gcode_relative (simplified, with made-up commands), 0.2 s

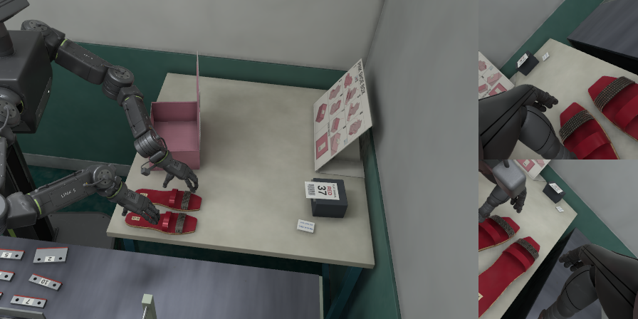R 447 -332 934, 0 0 -100, 99 -13 0, 81, tips 13 -12 103, 18 91 103, 4 91 104, -10 92 102, -23 88 85. L 558 -176 880, 0 0 -100, -98 19 0, 81, tips 13 12 102, 17 -89 104, 3 -91 105, -11 -92 101, -24 -89 85. Base. Camera 636 -1184 2045, 8 70 -71, 100 -6 6

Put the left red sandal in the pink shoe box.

T2 G91 G1 X0.2 Y0.5 Z-27.4
